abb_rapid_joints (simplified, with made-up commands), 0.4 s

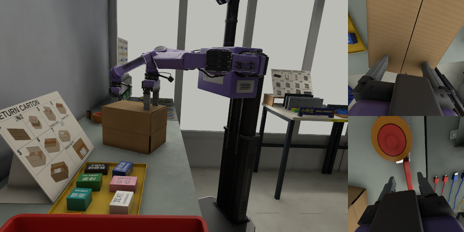R joints 104 51 49 72 -49 -77 56, 574 -409 109, 1 1 -100, -36 -93 -1, 60. L joints 92 26 87 96 -55 -106 62, 488 47 206, 0 0 -100, -65 -76 0, 94. Torso joints 824. Base. Camera 820 1062 438, -39 -88 -25, -92 39 5
T_ROB_R: MoveAbsJ [103.9,51.1,49.4,72.1,-48.8,-76.5,55.9], v10, fine, tool0;
T_ROB_R: g_MoveTo 60.0;
T_ROB_L: MoveAbsJ [92.4,26.5,86.5,95.8,-54.7,-105.7,62.1], v10, fine, tool0;
T_ROB_L: g_MoveTo 93.6;
Set_torso [823.8];
Set_base [0.0,0.0,0.0];

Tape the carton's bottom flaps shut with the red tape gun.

T_ROB_R: MoveAbsJ [103.2,50.5,49.2,70.4,-48.3,-76.7,55.9], v20, fine, tool0;
T_ROB_L: MoveAbsJ [91.8,26.2,86.3,95.2,-55.3,-105.3,62.1], v10, fine, tool0;
